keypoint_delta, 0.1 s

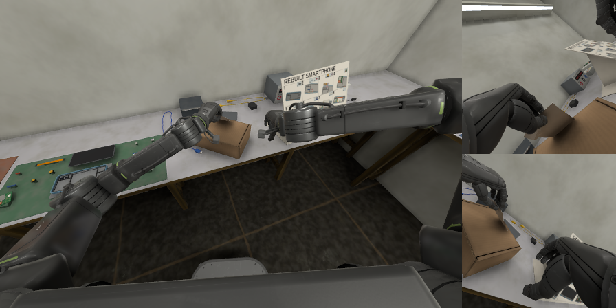R 132 367 400, -2 97 26, -5 -26 96, 49, tips 13 9 105, 17 71 105, 4 71 105, -10 72 102, -23 73 92. L -47 380 500, 25 74 62, -28 67 -69, 0, tips 13 -34 103, 17 -44 105, 3 -44 105, -11 -43 102, -23 -42 92. Base. Camera 539, 0 78 63, 100 0 0

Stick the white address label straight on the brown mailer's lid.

R500500500501501496500499505t500500500i500501500m500500500l500500500 L494519487501500500501500500t500498499i500502499m500501500r500501500l500500500 B500500500
